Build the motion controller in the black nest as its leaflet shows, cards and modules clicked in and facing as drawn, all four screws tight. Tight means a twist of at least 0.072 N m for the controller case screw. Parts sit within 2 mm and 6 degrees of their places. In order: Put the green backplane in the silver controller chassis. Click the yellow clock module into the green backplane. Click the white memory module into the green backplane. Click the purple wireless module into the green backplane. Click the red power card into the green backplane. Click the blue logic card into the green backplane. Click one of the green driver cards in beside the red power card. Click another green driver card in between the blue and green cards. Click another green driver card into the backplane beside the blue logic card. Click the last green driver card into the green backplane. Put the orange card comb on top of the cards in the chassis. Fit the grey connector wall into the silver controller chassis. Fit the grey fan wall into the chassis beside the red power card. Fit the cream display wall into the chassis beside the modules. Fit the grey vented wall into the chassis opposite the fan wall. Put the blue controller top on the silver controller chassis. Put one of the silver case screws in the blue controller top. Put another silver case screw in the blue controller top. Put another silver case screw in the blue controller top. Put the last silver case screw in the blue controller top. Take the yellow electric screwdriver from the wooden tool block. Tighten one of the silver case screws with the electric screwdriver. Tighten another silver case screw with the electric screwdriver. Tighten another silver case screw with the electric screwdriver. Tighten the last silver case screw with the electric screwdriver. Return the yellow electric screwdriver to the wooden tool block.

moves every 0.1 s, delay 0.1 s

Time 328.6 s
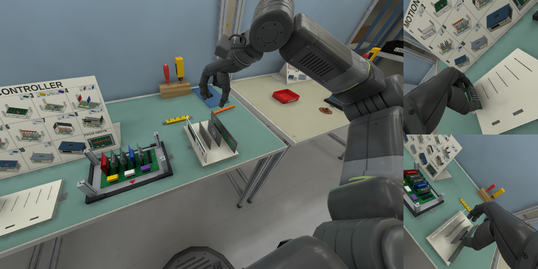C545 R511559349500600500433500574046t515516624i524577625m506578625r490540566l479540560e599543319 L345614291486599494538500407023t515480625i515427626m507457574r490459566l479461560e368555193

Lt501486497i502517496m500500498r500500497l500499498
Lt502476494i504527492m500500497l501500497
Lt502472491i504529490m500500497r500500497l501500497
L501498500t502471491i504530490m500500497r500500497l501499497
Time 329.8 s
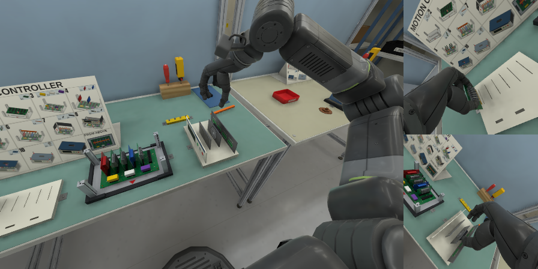C545 R511559349500600500433500574046t515516624i524577625m506578625r490540566l479540560e599543319 L345609291486599494538500407020t516478624i514429625m507457564r490459557l479459552e368555193

hold
L502494501
L503485502m500499500r500499499
L513478506
L529475513499500500500e497492511
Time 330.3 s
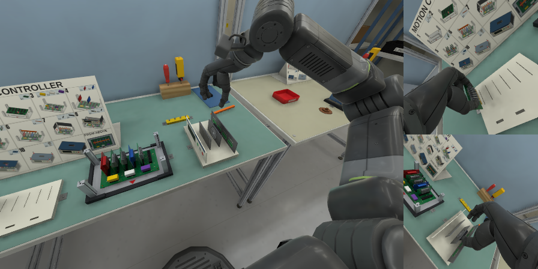C545 R511559349500600500433500574046t515516624i524577625m506578625r490540566l479540560e599543319 L345605291486599494538500408020t516478624i514429625m507455563r490458556l478459551e368554193

L545476520e495490521
L554478526499501499500e496490530
L558483527498501498500e496491535
L559484528t501472491e498489542
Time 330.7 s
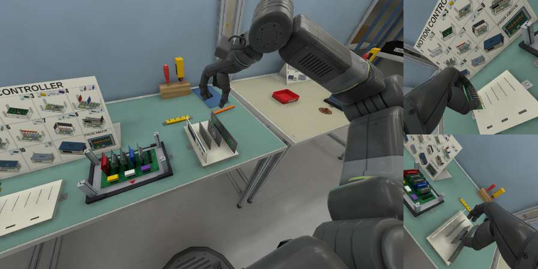C545 R511559349500600500433500574046t515516624i524577625m506578625r490540566l479540560e599543319 L364597300487599493537499407021t516478624i514429625m507455563r490457556l478459551e366550205

L558485527499500499500e500487545
L559484528499500498500e503486548
L559484527e507485551
L559484527499501498500e511485554
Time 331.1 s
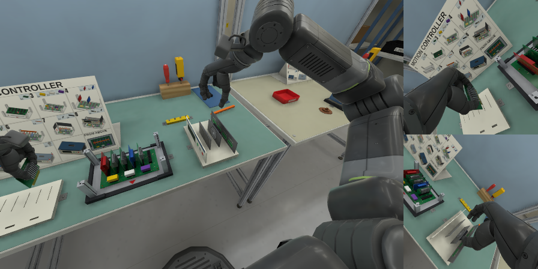C545 R511559349500600500433500574046t515516624i524577625m506578625r490540566l479540560e599543319 L388591311489599492537496407021t515478624i514429625m507455563r490457556l478459551e368545224

L559485527499501498500e516483553
L559484527499501498500
L558484527
L558484527499500499500
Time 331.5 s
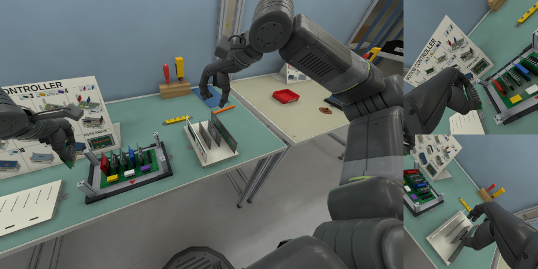C545 R511559349500600500433500574046t515516624i524577625m506578625r490540566l479540560e599543319 L412585322491599490536494407021t515478624i514429625m507455563r490457556l478459551e375538246

L559485526499500498500e534483549
L558485526
L556491525500501498500
L554501524
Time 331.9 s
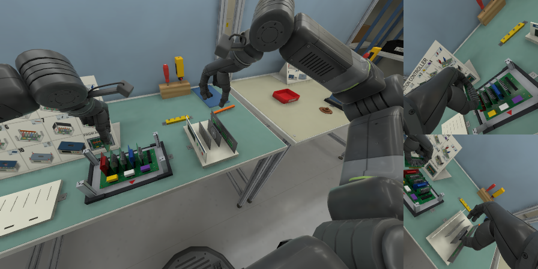C545 R511559349500600500433500574046t515516624i524577625m506578625r490540566l479540560e598543319 L437579334493599489536492407021t515478624i514429625m507455563r490457556l478459551e391532265

L543519519499500499500
L527535512e521516522
L513545506e510519513
L503547501501500499500
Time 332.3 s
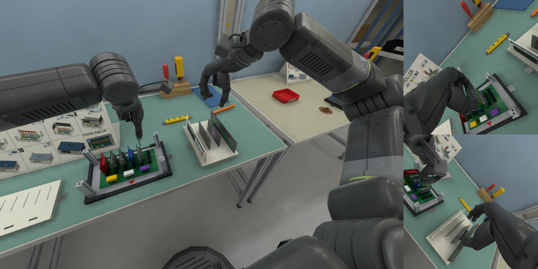C545 R511559348500600500433500574046t515516624i524577625m506578625r490540566l479540560e598543318 L452589341494599487536490407021t515478624i514429625m507455563r490457556l478459551e400538275

L500543498
L499532498
L500518498
hold
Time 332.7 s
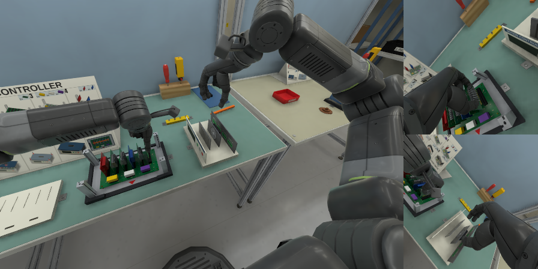C545 R511559349500600500433500574046t515516624i524577625m506578625r490540566l479540560e599543319 L453605341495599488535490407021t515478624i514429625m507455563r490457556l478459551e400546277

hold
L499498499
hold
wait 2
L499499498
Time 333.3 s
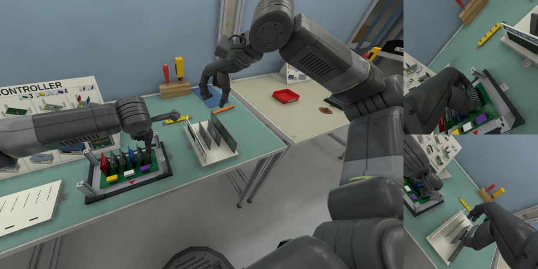C545 R511559349500600500433500574046t515516624i524577625m506578625r490540566l479540560e598543319 L453606341495599488535490407021t515478624i514429625m507455563r490457556l478459551e400546277

L498499498t500472491
L498499498
hold
hold
L500499499501497499500t504472492
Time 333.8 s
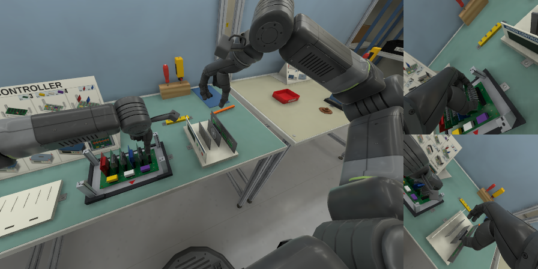C545 R511559349500600500433500574046t515516624i524577625m506578625r490540566l479540560e598543319 L452606341495599488535490407021t512478624i514430625m507455563r490457556l478459551e400546277

L501500499502495499500
L501501498502496499500
L500501498
L499501499
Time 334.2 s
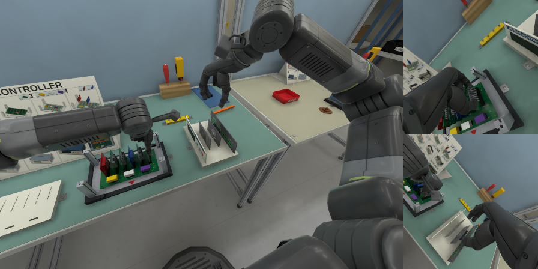C545 R511559349500600500433500574046t515516624i524577625m506578625r490540566l479540560e598543319 L453607341497599490540492409021t512478624i514430625m507455563r490457556l478459551e400547277

L499502500
L499502501t504471491i505529490
L498501501
L499500500502500501500
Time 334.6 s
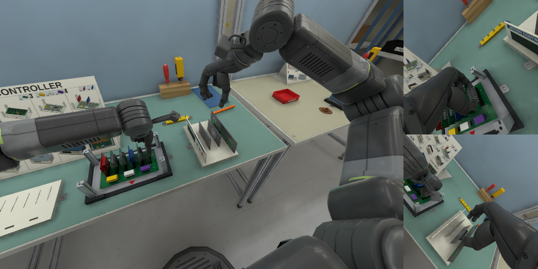C545 R511559349500600500433500574046t515516624i524577625m506578625r490540566l479540560e598543319 L453608342497599490540492409021t513478624i514430625m507455563r490457556l478459551e400547277

L500501497504500501500
L501501496505500502500
L501501496504500502500
hold
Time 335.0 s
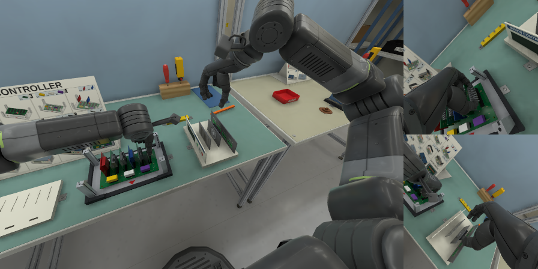C545 R511559349500600500433500574046t515516624i524577625m506578625r490540566l479540560e598543319 L453608341494600495540497408021t513478624i514430625m507455563r490457556l478459551e400548277

L500500498501500500500
Lt505471491
hold
hold
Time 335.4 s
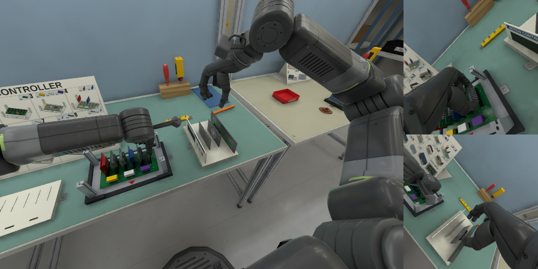C545 R511559349500600500433500574046t515516624i524577625m506578625r490540566l479540560e598543319 L453609341494600496540499408021t514478624i514430625m507455563r490457556l478459551e400548277

L499501498
L499503498e500499500
L499505498
L499507498
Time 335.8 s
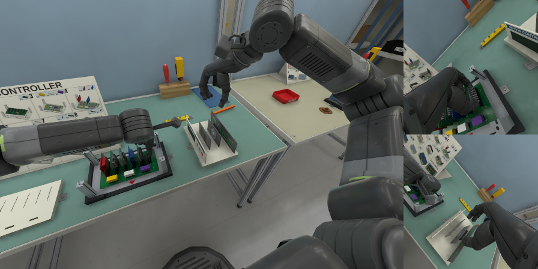C545 R511559349500600500433500574046t515516624i524577625m506578625r490540566l479540560e598543319 L453609341494600496540499408021t514478624i514430625m507455563r490457556l478459551e400548277

L498509498
L497510498
hold
hold
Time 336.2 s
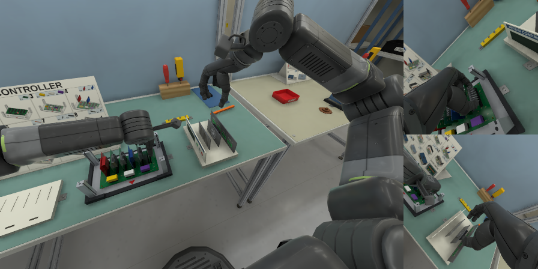C545 R511559349500600500433500574046t515516624i524577625m506578625r490540566l479540560e598543319 L453610342494600497540500408021t514478624i514430625m507455563r490457556l478459551e399548277

L499507498
L499504498
L500501498
L500500498
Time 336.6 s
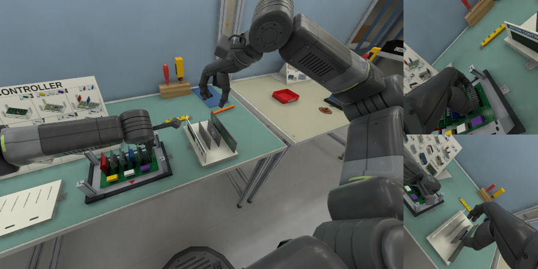C545 R511559349500600500433500574046t515516624i524577625m506578625r490540566l479540560e598543319 L453610341494600497540499408021t514478624i514430625m507455563r490457556l478459551e399548277

L500499498
hold
hold
R502504505t500505500i500495500m500495500 L500500498t502485497i503515497
R505510515500501500500 L500498498t499500500i500501500
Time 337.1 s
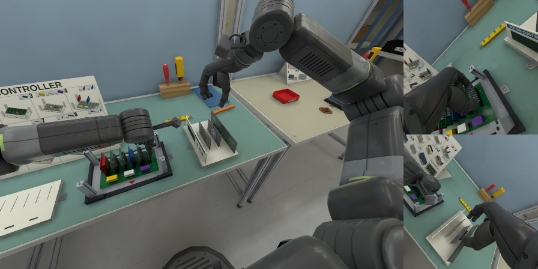C545 R511559349500600500433500574046t515517624i524577625m506577625r490540566l479540560e599544318 L453609341494600496540499408021t514478624i514429625m507455563r490457556l478459551e400548277

R509519529500502500500i500495500m500495500 L500490498t500501500i500499500
R511526539500503500500t500504500i500495500m500495500 L500480499t500502500i500499500
R514532546500504500500t500504500m500496500 L497469498t500502500i500499500e498483496
R515534550501504500500t500504500m500497500 L494463495t500503500i500498500m500500501r500500501l500500501e496478493
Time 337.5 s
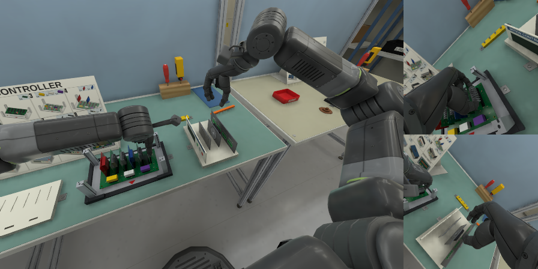C545 R515568362500600499435500576033t515522624i524570625m506570625r490540566l479540560e600549318 L453604341494600496540499408024t514480624i514427626m507455563r490457556l478459551e399544276

R516535553501504500500t500503499i500498499m500498499r500500499 L488461491t501505500i500495500m500501505r500500503e490480488
R515534552501504500500t500501500i500499500m500499500r499500500 L481464487t501504500m500500506r500501503l500502505e483483482
R515536552501504500500r499500500 L468467479500500499500t501502500m500500506r500502506l500501503e474485472
R515535552501503500500i500501500r500500501 L457469472501500499500m499500505r500502505l501503504e466487461
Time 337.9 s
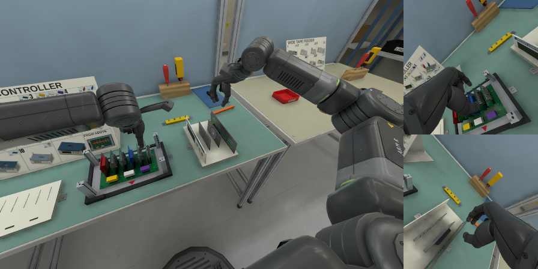C545 R522584385500600499439500580027t515525624i524568625m506568625r490540566l479540560e597554320 L447589337494600496540499408030t514484624i514422626m507455568r490458559l478460554e392536268

R515534552501504500500r501500500 L451472468501500499500m499501505r500500504l501501503
R515535553501504500500 L447474465501500499500r500500502l501501504
R515536553501504500500 L447477464500500498500r500500502l500500502
R515534552501504500500 L448477465
